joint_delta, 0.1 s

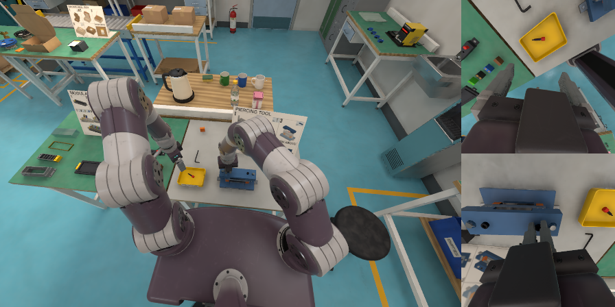R joints -36 46 33 76 0 25 -157, 404 63 125, 0 0 -100, -22 97 0, 12. L joints 21 23 31 105 0 21 -65, 381 310 220, 0 0 -100, -70 -71 0, 94. Torso joints 851. Base. Camera 12 9 913, 54 5 -84, 10 -99 0

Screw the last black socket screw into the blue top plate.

R500500499500500501709488 L500500500500500500499500 B500500500
